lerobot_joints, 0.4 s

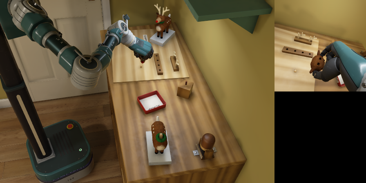R joints 50 71 -65 122 33 -70 99, 516 -270 149, 18 21 -96, 80 -60 2, 30, tips 15 15 124, 15 75 125, 6 44 63, -10 42 56, -22 42 51. Torso joints 821. Base. Camera -16 -1207 1028, 32 61 -72, 88 -47 0
{"j1.pos": 50.0, "j2.pos": 71.5, "j3.pos": -65.3, "j4.pos": 121.8, "j5.pos": 33.2, "j6.pos": -70.1, "j7.pos": 99.2, "grip.pos": 31, "thumb_x.pos": 14.5, "thumb_y.pos": 15.0, "thumb_z.pos": 124.4, "index_x.pos": 14.7, "index_y.pos": 74.8, "index_z.pos": 125.3, "middle_x.pos": 6.4, "middle_y.pos": 44.4, "middle_z.pos": 63.2, "ring_x.pos": -9.7, "ring_y.pos": 42.2, "ring_z.pos": 56.3, "little_x.pos": -22.0, "little_y.pos": 42.0, "little_z.pos": 50.9, "t1.pos": 820.6, "forward.pos": 0.0, "left.pos": 0.0, "turn_left.pos": 0.0}

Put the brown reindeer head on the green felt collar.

{"j1.pos": 48.2, "j2.pos": 88.1, "j3.pos": -63.0, "j4.pos": 118.2, "j5.pos": 46.4, "j6.pos": -51.7, "j7.pos": 83.8, "grip.pos": 15, "thumb_x.pos": 15.6, "thumb_y.pos": 27.5, "thumb_z.pos": 123.0, "index_x.pos": 16.5, "index_y.pos": 62.9, "index_z.pos": 123.4, "middle_x.pos": 6.4, "middle_y.pos": 44.4, "middle_z.pos": 63.1, "ring_x.pos": -9.7, "ring_y.pos": 42.3, "ring_z.pos": 56.2, "little_x.pos": -21.7, "little_y.pos": 42.0, "little_z.pos": 50.8, "t1.pos": 820.5, "forward.pos": 0.0, "left.pos": 0.0, "turn_left.pos": 0.0}
